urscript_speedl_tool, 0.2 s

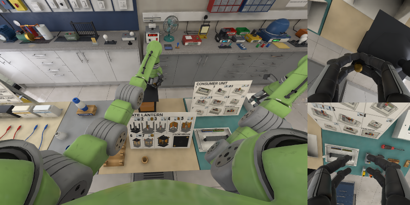R 588 484 322, -1 100 0, 97 0 23, 39, tips 18 -27 147, 18 28 146, -18 28 146, -18 -28 146. L 13 556 524, 5 99 -10, -88 0 -48, 0, tips 18 8 143, 18 -4 142, -18 -17 146, -18 16 146. Base. Head -2 56. Camera 797, 0 83 55, 100 0 0

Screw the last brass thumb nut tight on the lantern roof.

speedl(in_tool([0.000, 0.000, 0.000, 0.00, 0.00, 0.00]), a=5) # right
rq_move(175) # right
set_thumb([0.000, 0.000, 0.000]) # right
set_index([0.000, 0.000, 0.000]) # right
set_middle([0.000, 0.000, 0.000]) # right
set_ring([0.000, 0.000, 0.000]) # right
speedl(in_tool([-0.009, 0.032, 0.000, -0.23, -0.01, 2.11]), a=5) # left
rq_move(255) # left
set_thumb([0.000, 0.000, 0.000]) # left
set_index([0.000, 0.000, 0.000]) # left
set_middle([0.000, -0.003, 0.005]) # left
set_ring([0.000, 0.005, 0.005]) # left
set_base([0.000, 0.000, 0.00])
set_head([0.00, 0.00])
